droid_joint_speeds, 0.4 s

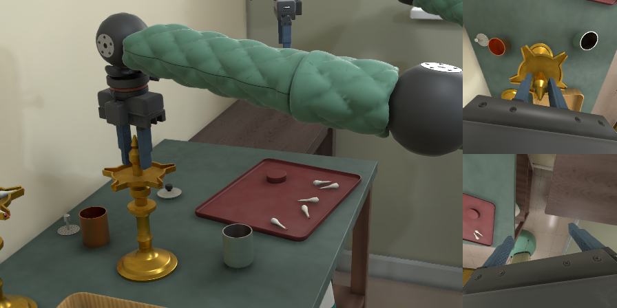R joints 111 74 -96 110 -80 101 -143, 665 -496 1079, 0 0 -100, 0 -100 0, 110. L joints 99 27 -92 64 -84 95 -90, 992 178 1036, -1 -1 -100, -80 60 0, 32. Torso joints 575. Camera 839 1219 1457, -1 -93 -37, -100 3 -4

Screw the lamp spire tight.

[0.00, 0.00, 0.00, 0.00, 0.00, 0.00, 0.00, 0.00, 0.02, 0.00, -0.03, 0.01, 0.02, -0.02, 2.09, 0.71, 0.000]
